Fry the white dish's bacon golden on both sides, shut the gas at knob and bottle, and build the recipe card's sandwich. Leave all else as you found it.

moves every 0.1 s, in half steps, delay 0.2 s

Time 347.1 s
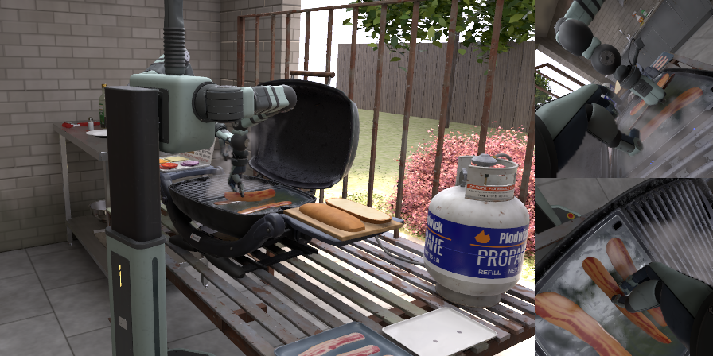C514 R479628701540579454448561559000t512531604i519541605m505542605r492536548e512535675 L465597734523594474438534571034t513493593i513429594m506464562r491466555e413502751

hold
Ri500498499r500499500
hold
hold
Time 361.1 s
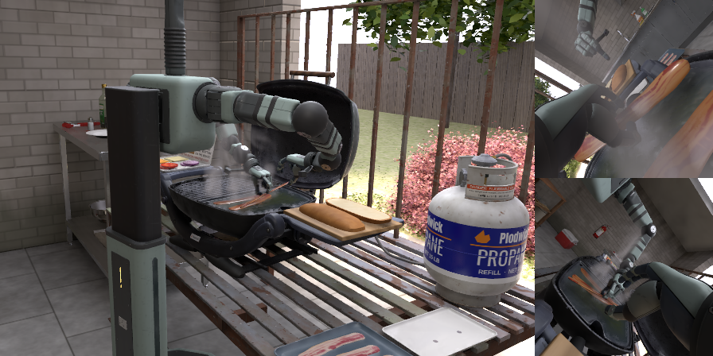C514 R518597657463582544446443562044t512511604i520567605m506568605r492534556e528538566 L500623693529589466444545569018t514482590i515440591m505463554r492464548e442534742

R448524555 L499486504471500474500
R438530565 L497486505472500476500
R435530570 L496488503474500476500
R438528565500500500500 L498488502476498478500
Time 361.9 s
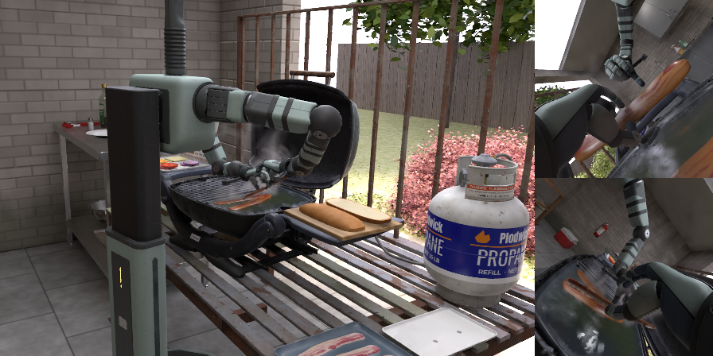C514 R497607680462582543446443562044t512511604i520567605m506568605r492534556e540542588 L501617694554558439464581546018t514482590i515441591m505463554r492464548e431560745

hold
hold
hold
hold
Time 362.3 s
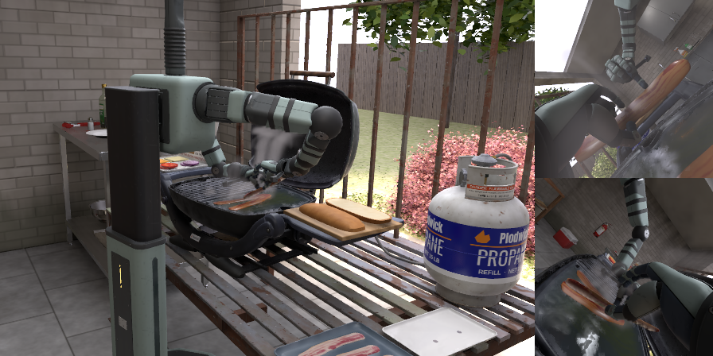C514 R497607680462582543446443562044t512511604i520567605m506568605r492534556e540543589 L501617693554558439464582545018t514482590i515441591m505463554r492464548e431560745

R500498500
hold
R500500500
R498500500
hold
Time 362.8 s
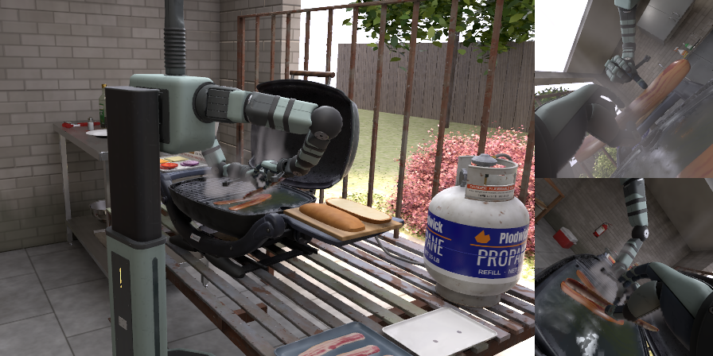C514 R497607680463582543446443562044t512511604i520567605m506568605r492534556e540543589 L501617693554558439464582545018t514482590i515441591m505463554r492464548e431560745

hold
R492506503
R487518508
R484526513
R482528515
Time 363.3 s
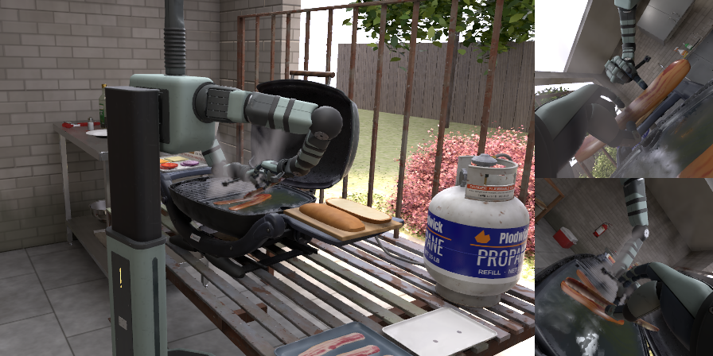C514 R497608681463582543446443562044t512511604i520567605m506568605r492534556e541544591 L501617693554558439464582545018t514482590i515441591m505463554r492464548e431560745

R482528515
R482526513e502522526
R487518508500500500500e499522516
hold
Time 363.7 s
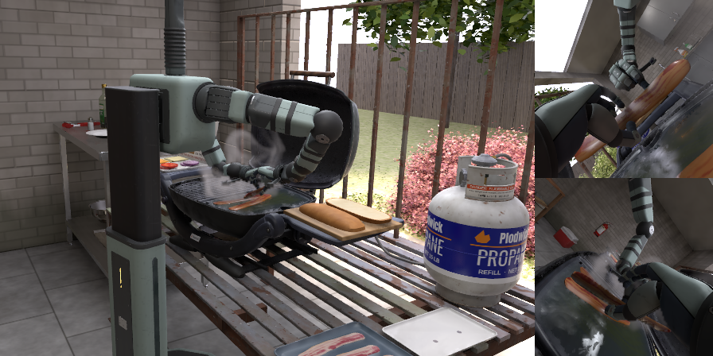C514 R494615684462582543446443562044t512511604i520567605m506568605r492534556e542548597 L502617694554558439464582545018t514482590i515441591m505463554r492464548e431560745

R498500500500500500500
hold
Rt500502500
R496498501t500505500i500496500m500496500
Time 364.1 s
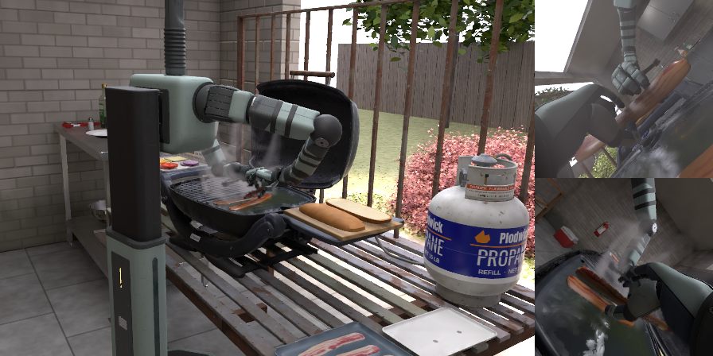C514 R493616685462582543446443562043t512512604i520567605m506568605r492534556e542549597 L501617693554558439464582545018t514482590i515441591m505463554r492464548e431560745

Rt500506500i500495500m500495500
R496498501i500495500
R496496501t500504500i500495500m500495500
Rt500504500i500495500m500495500
R496498501i500495500m500495500
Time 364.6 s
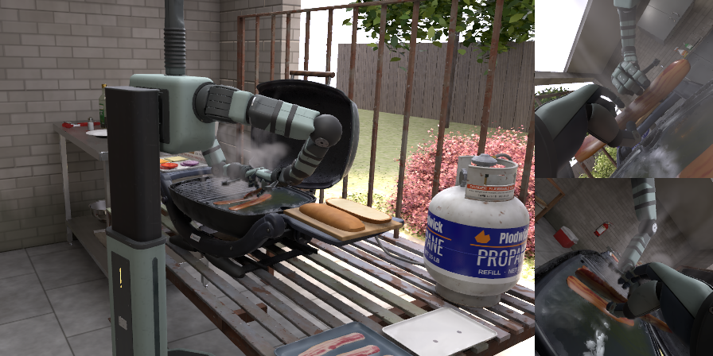C514 R492616685462582543446443562033t512517604i520562605m506563605r492534556e542549598 L501617693554558439464582545018t514482590i515441591m505463554r492464548e431560745

R496498503t500504500i500495500m500495500
Rt500504500i500495500m500495500
R496498501t500504500i500495500m500495500
R496496501t500504500i500494500m500495500
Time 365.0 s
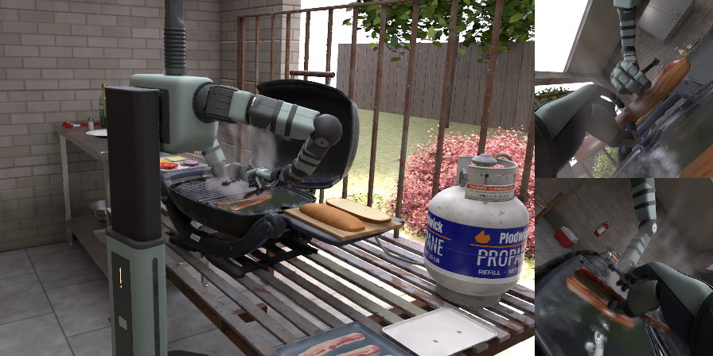C514 R492616686462582543446443562021t512522604i520555605m506556605r492534556e542549598 L501617693554558439464582545018t514482590i515441591m505463554r492464548e431560745

Rt500504500i500494500m500495500
Rt500504500i500494500m500495500 Lt501496499i500504499
Rt500505500i500494500m500495500
Rt500505500i500494500m500495500
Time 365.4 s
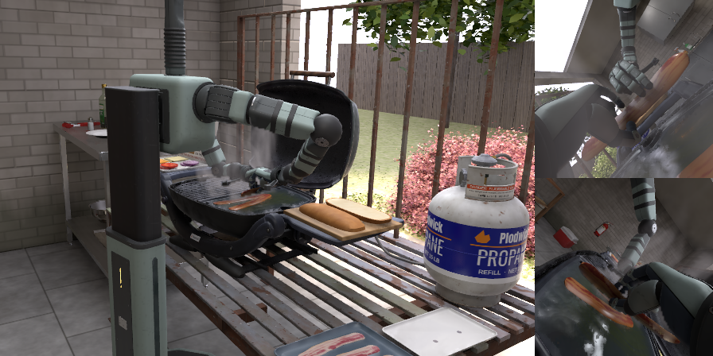C514 R492615686462582543446443562011t513526605i520548606m506550605r492534556e542549598 L501617693554558439464582545018t514482591i515441591m505463554r492464548e431560745

Rt500505500i500494500m500495500
Rt500505500m500495500
Rm500495500
Rt500506498i499496499m499498499r500500499
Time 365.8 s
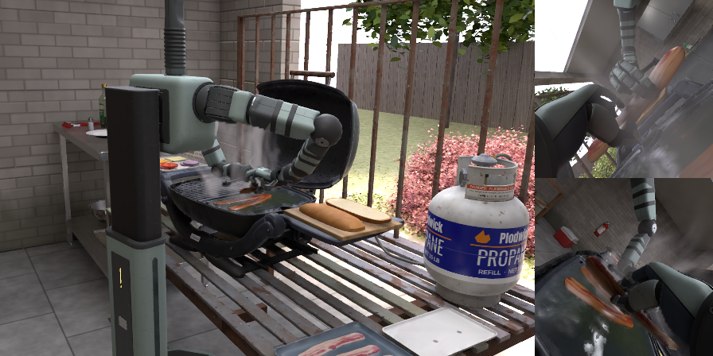C514 R492615686462582543446443562002t513529605i520544606m506545605r492534556e542549598 L501617693554558439464582545018t515482591i514441591m505463554r492464548e431560745

Rt501511495i498494497m499497497r500500497
Rt502515494i498492497m499495496
Ri498493497 Lt500497499i500503499
Ri498492497r500500498 Lt500499500i500501500
Rr500500498 Lt500501500i500499500
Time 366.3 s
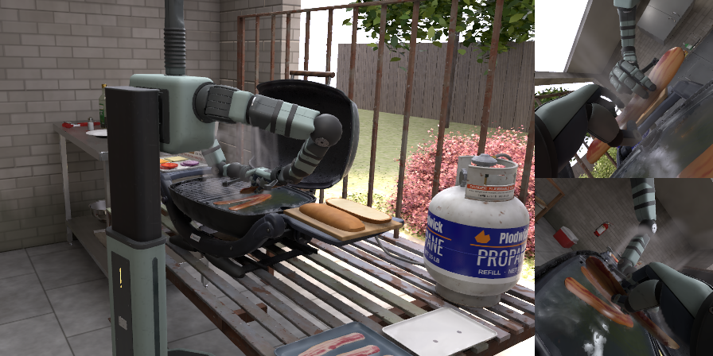C514 R492615686462582543446443562000t513531604i520542606m505543604r492534553e542549598 L501617693554558439464582545018t515482591i514441591m505463554r492464548e431560745

Rr500500498 Li500497501
Lt500503500i500497500
Rt501514495r500500498 Lt500503500i500497500
Lt499505500i499495500
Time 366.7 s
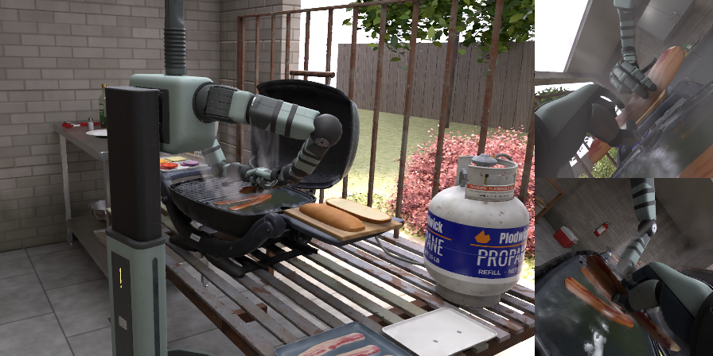C514 R492615686462582543446443562000t513531604i521542606m505543604r492534551e542549598 L501617693554558439464582545018t515482591i514440591m505463554r492464548e431560745

Lt497507500i498490500m500501503r500501502
Rr500501498 Lt498509503i498486502m500500505r500501504
Lt499507502i499491502m500501506r500501505
Li500497502m500500505r500501505
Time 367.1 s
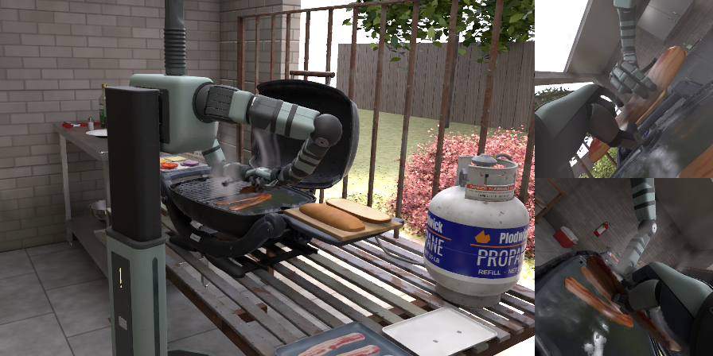C514 R492615686462582543446443562000t512532604i521542605m505543604r492534549e542549598 L501617693554558439464582545029t513489591i513431592m505463557r492465549e431560745

Lr500501504
Rr500501499 Lm500500502
Li500501500
hold
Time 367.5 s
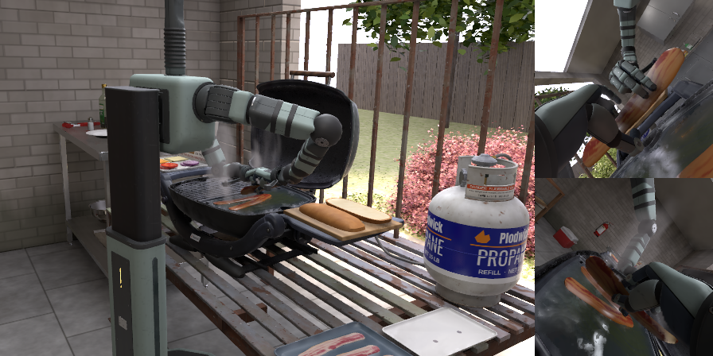C514 R492615686462582543446443562000t512532604i521542605m505543604r492535548e542549598 L501617693554558439464582545035t513493593i513428594m505463562r492466555e431560745

hold
Rt502512496m500496498 L486488513
Rt502511496i497494497 L474474525
Rt501510497m500497499 L463466535502500502500
R496500501498500498500t501509497i498495498 L460462539507500507500
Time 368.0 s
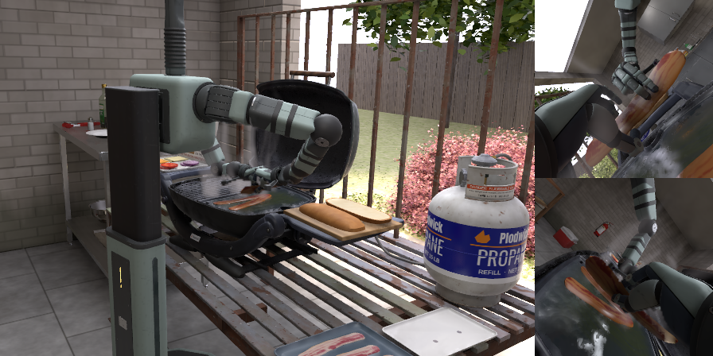C514 R492615686462582543446443562000t512532604i520542605m506543605r492536547e542549598 L499615696555558439464582545035t513493593i513428594m505464562r492466555e429557747

R496498501493500495500t501508497m499498499 L460462541514500514500
R494498501488500488500t501508498 L462466541521500519500
R494498503481500483500t501507498 L462468539524500522500
R493498505476500478500i499495498 L462468537524500524500e479398508
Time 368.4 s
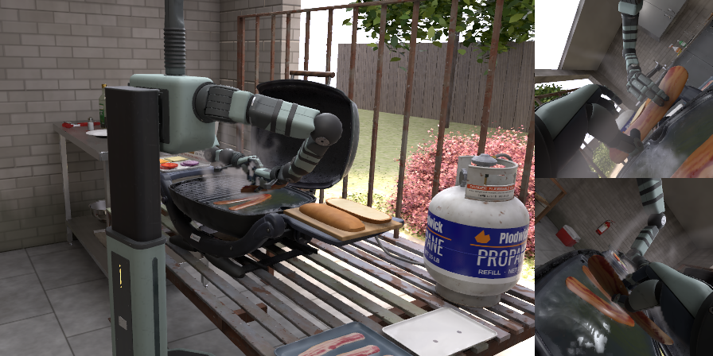C514 R492616686466586539444448564000t512531604i520542605m505544605r492536547e542547599 L491607705549569446457573553035t513493593i513428594m505464562r492466555e425539753

R493498505474500476500 L464468537524498524500e481398497
R491498506471500474500r500500501 L464470537524498524500
R493500505471500474500 L466470536524500522500
R495502505474500476500 L467472534522500521500
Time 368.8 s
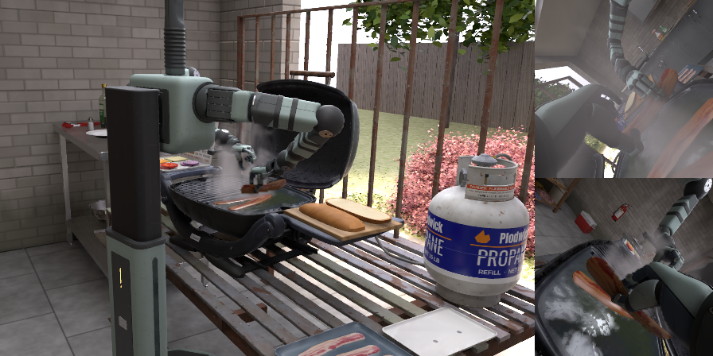C514 R491616687481596521437472572000t512531604i520542605m505544605r492536547e544541607 L483601714535585461444553564035t513493593i513428594m505464562r492466555e422517753

R492504503474498476500 L474478527517500517500
R492506503471498474500 L481484517513500514500
R493508505471498474500 L489490510507500507500
R493510505473498474500e482474588
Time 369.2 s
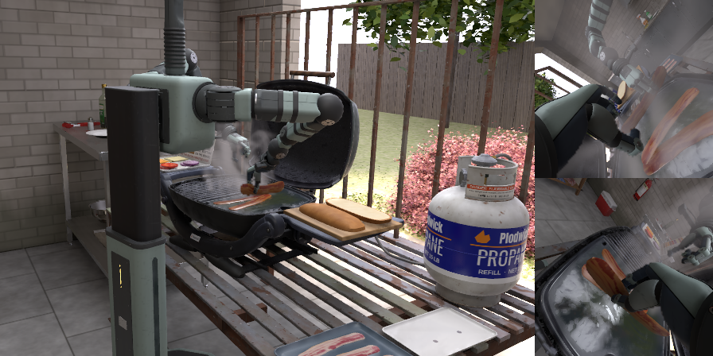C514 R491617687500600500433500575000t512531604i520541605m505544605r492536548e544534622 L477597721523593473438536570035t513493593i513428594m505464562r492466555e420503748

R492514503473498474500e476482587
R494518503474498476500e467484591
R494518501474498476500e460484590
R494518501473496474500
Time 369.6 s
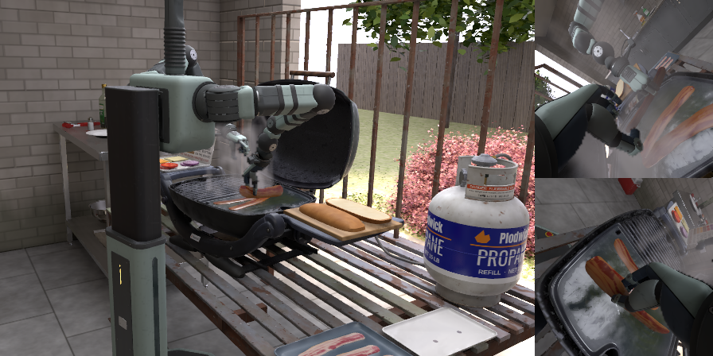C514 R491621688520595477436530570000t512531604i520541605m505545605r492536548e539529641 L477597722523594474438535571035t513493593i513428594m505464562r492466555e420502748

R494520501473496474500
R494520501476498476500
R496520501480498479500
R498524498483498485500
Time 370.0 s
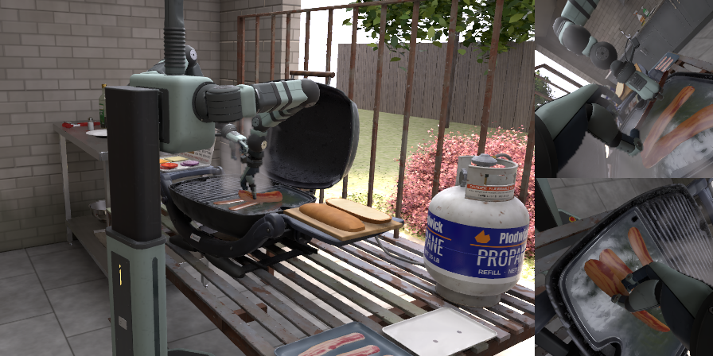C514 R490625688536585462441552562000t512531604i520541605m505545605r492536548e528527660 L477597722523594474438535571035t513493593i513428594m505464562r492466555e420502748

R498524498490498491500
R500520498
R502512498
R499504496500500500500
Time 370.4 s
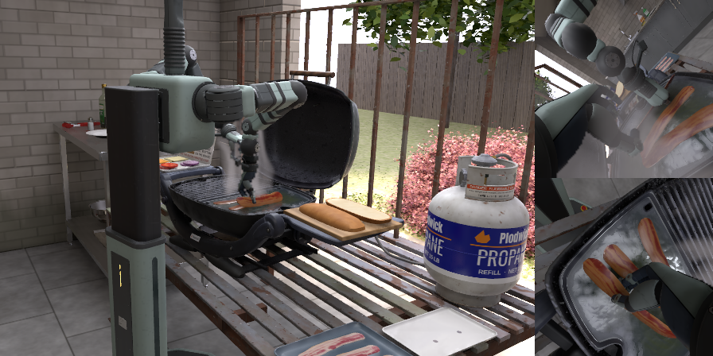C514 R490630688543579456445562556000t512531604i520542605m505544605r492536548e522530667 L476597722523594474438535571035t513493593i513428594m505464562r492466555e420502748

hold
hold
Rt503507498
hold
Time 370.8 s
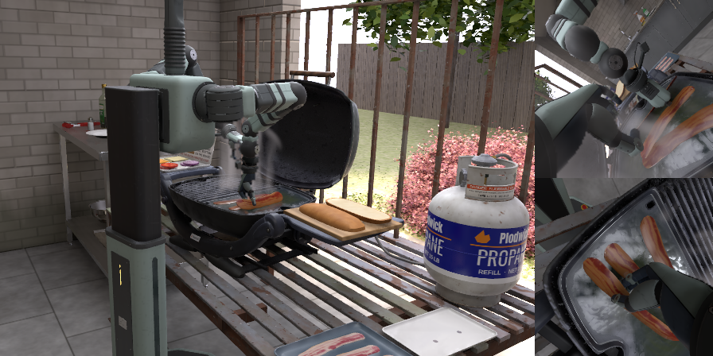C514 R490630688543579456445562556000t512531604i520542605m505544605r492536548e522531667 L477597722523594474438535571035t513493593i513428594m505464562r492466555e420502748

L501500496
R501498496 L501500494
hold
hold
hold
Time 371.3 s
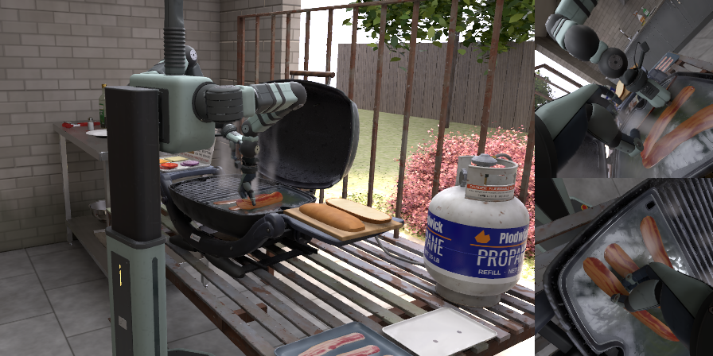C514 R490630688543579456445562556000t513531604i520542605m505544605r492536548e522531667 L477597721523594474438535570035t513493593i513428594m505464562r492466555e420502748

Rt501504499i499498499m500499500
Rt501500500i500499500m500499500
Rt500499500i500501500m500501500
Rt500499500
